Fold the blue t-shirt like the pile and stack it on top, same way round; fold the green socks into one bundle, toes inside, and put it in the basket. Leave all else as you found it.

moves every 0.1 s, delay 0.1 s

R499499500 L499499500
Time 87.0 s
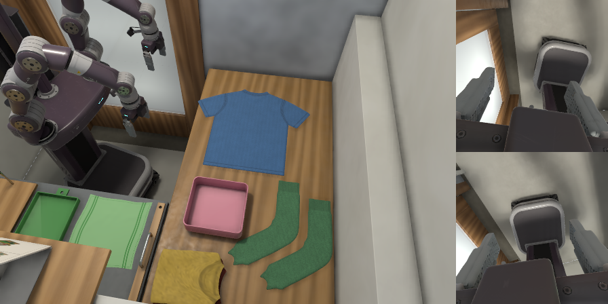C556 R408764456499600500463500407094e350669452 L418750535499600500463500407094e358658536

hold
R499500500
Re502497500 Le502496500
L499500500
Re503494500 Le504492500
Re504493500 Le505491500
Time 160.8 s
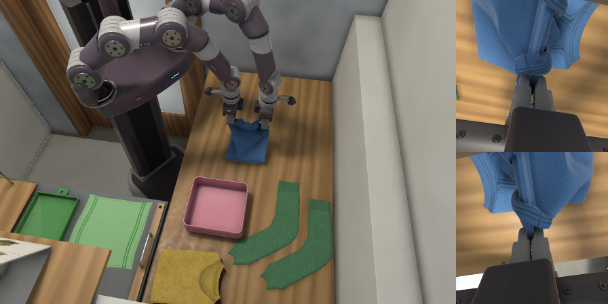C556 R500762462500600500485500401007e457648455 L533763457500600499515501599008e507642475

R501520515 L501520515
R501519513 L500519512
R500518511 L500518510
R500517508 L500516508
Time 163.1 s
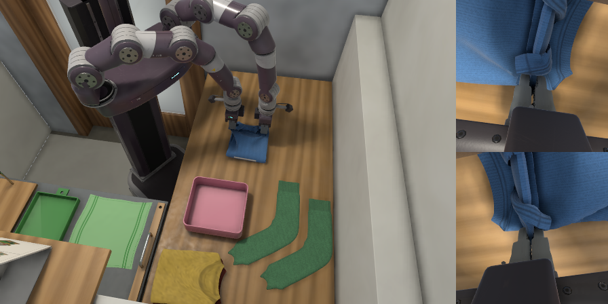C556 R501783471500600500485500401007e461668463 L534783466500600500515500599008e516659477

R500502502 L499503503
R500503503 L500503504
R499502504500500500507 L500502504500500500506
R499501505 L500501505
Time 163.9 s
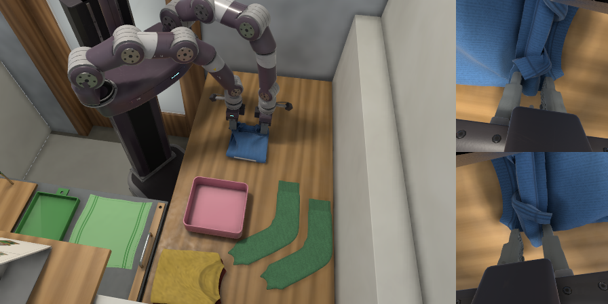C556 R502785475500600500485500401028e461671465 L535785470500600500513500599028e517660479

R500499509 L500499509500498500500
R500499510 L500499510500498500500
R500499511 L500499511500497500500
R500500511 L501499512500497500500
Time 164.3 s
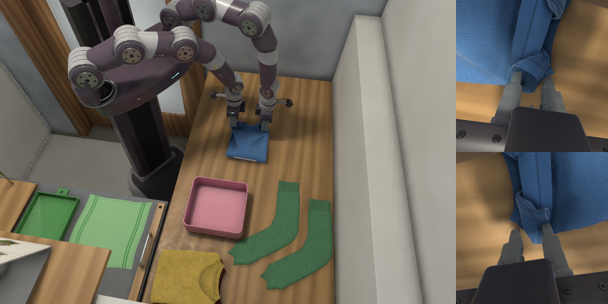C556 R502785479500600500485500401028e461672467 L536785474500600500510500599028e518660482

R500500511 L501499512500497500500
R501499511 L501500511500497500500
R501499512 L501500511
R500499511 L500499511500498499500
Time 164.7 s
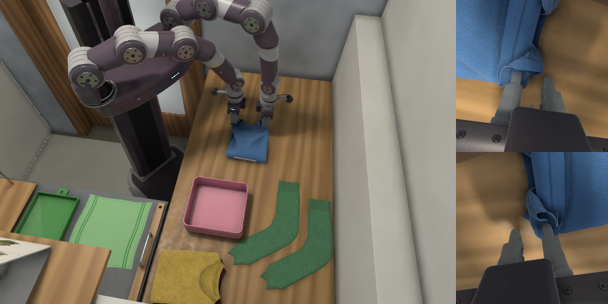C556 R503785484500600500485499401028e461673470 L536785479500600500506500600028e520660485

R500499510 L500499510500497499500
R500499508 L500499508
R500499507 L500499507
R500499505 L500499505
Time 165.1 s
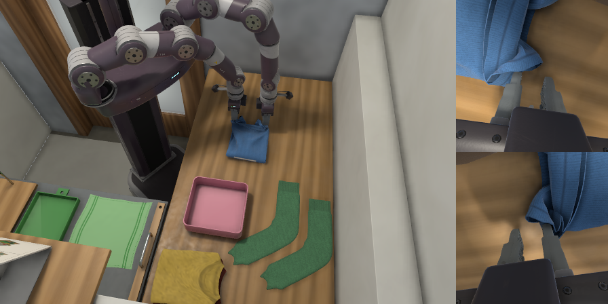C556 R504785488500600500485499401028e460675472 L537785483500600499503501600028e521659488

R499499503 L499498503
R499495501 L499494502
R499490500500500500505 L499490501501500500505
R498485500 L498485500
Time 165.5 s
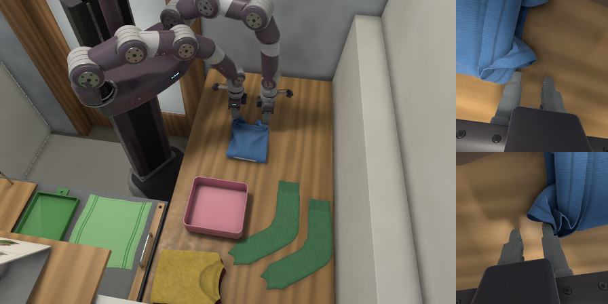C556 R504784489500600500485500401028e460675473 L537784484500600500503500600028e521659490

R498481499500500500503 L498481499500500500507
R498480499 L498480499
R498482498500500500505 L499481498500500500504
R498484495 L498484494
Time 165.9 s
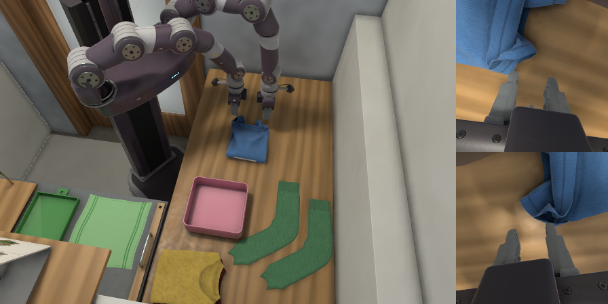C556 R504776489500600500485500401041e459668473 L537776484500600500503500600040e519652490

R498486489500500500505 L497487489500501500506
R496488482 L496488483500504500500
R495489477500500500504 L495489477500506500504
R495491475 L495491474500506500500
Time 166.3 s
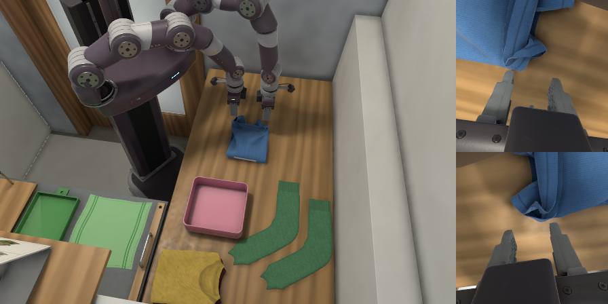C556 R503771483500600500485500401050e459662470 L536771478500600500507500600050e516647487

R495494475 L495493474500505500500
R495497476 L495496477500504501500
R495498478500500500505 L495498478500503500504
R495499479 L495499479499502500500
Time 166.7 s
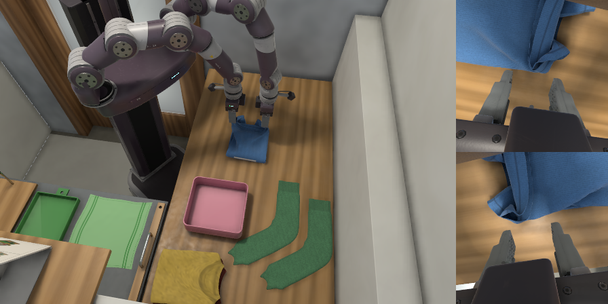C556 R502769472500600500485500401055e459657463 L535769468500600501514499599054e513646481

R496500479499500500500 L495499479
R495500479 L496499479
R495500479500500500503 L495500478500500500504
R495500478500500500500 L495500478
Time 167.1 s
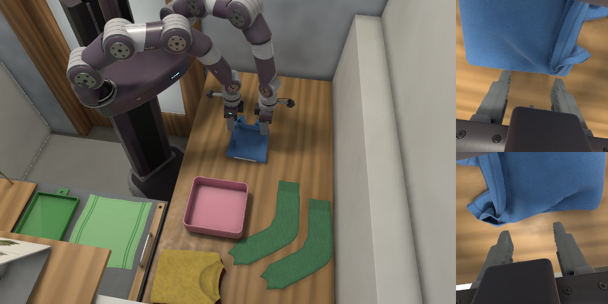C556 R500769463500600500485500401058e459655458 L533769458500600500515500599058e510647475

R496500478 L496500479
R496500478 L495500479
R495501479 L495501479
R495502479 L495501479
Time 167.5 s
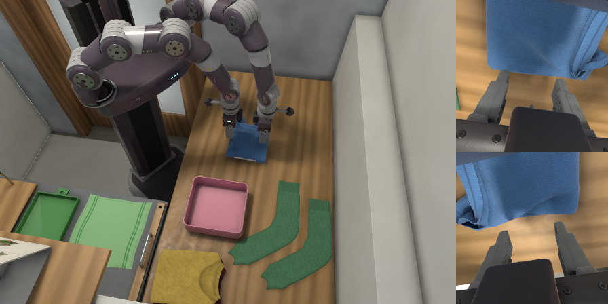C556 R499769454500600500485500401058e459654452 L532770449500600500515500599058e508649470

R496502479499500500503 L496502478
R496503479 L496502478
R495503480 L495503480
R496501487 L496501488
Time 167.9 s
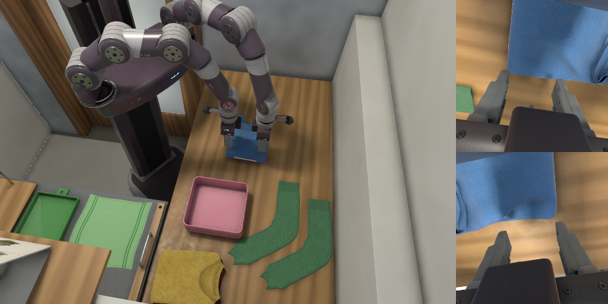C556 R497771445500600500485500401061e459655446 L531771440500600500515500599058e505653464

hold
R499499500
hold
hold
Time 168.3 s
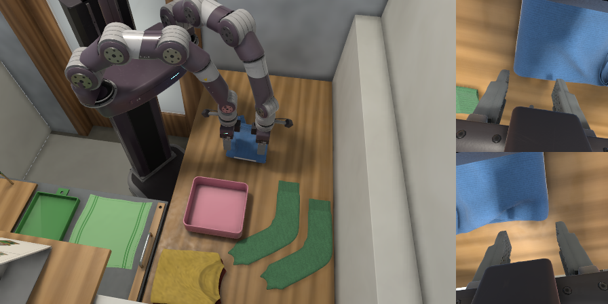C556 R497771443500600500485500401061e459655444 L530771438500600500515500599058e504654463

hold
R499502499500500500497 L499501499
R500504499 L499504499500500500497
R502508499 L500508499
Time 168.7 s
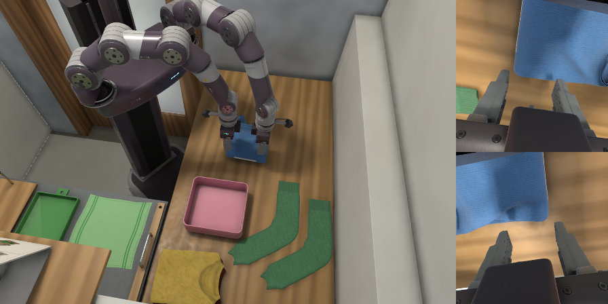C556 R497772443500600500485500401058e459655444 L530772438500600500515500599058e505654463

R502511498500500499494 L500511499500500500497
R502514498 L500514498
R502515498500500500496 L499516498500500499496
R501516499 L499516499
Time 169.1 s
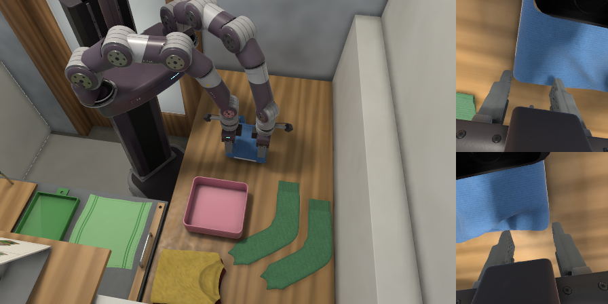C556 R498778442500600500485500401048e461660444 L531778437500600500515500599048e506659462

R501516499 L499515500499500500497
R500514500 L499514500
R499512500500500499496 L499512499
R499509500 L499509500
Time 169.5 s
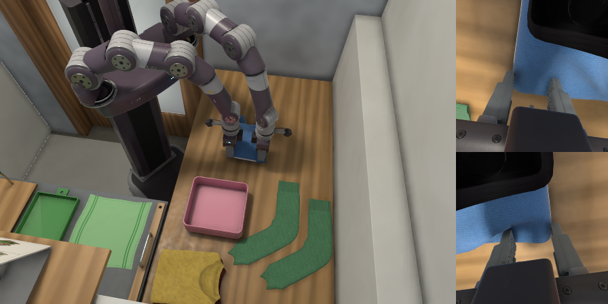C556 R499784442499600500485500401044e462667443 L531785437500600500515500599045e507665461

R498506500 L499505500
L499502500500500499497
R499500500
hold
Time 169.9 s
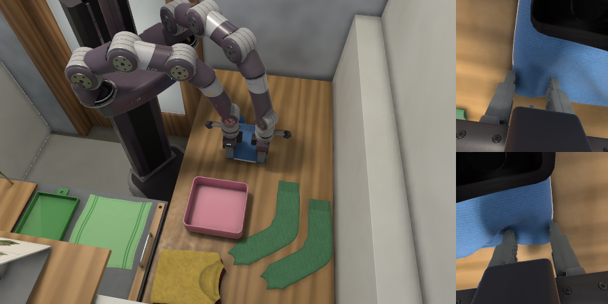C556 R499787441500600500485500401044e463669443 L531787437500600500515500599042e507668460

hold
hold
R499501500 L499500500
R499502500 L499502500500500500503
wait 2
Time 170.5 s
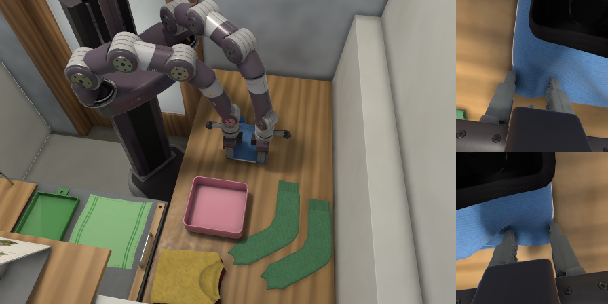C556 R499787441500600500485500401044e463670443 L531787437500600500515500599045e507668460

L499499500500500500497
hold
hold
hold
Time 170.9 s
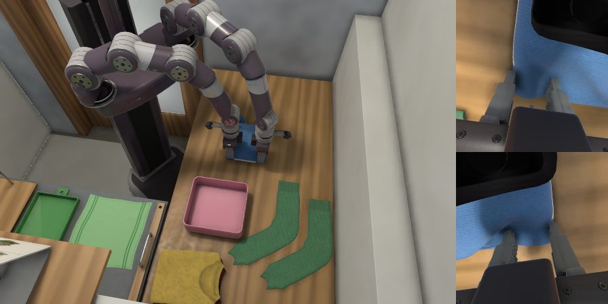C556 R499787441500600500485500401044e463670443 L531788437500600500515500599042e507669460

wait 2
L499499500500500500503
R499500500 L499500500
R499502500 L499502500500500500497
hold
R498501500
